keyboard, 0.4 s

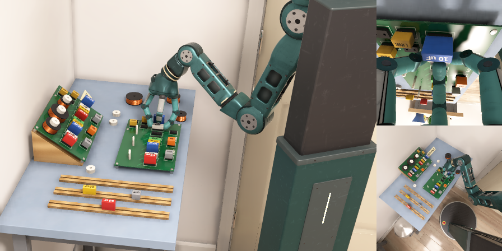R -28 910 1491, -10 93 -36, 85 -11 -52, 26, tips 0 -27 152, 22 12 151, 10 -6 133. Base. Camera 949, 4 52 85, 100 -7 0

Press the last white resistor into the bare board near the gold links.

> r2 x19 thumb 0 -10 8 index 10 5 13 middle -8 5 6
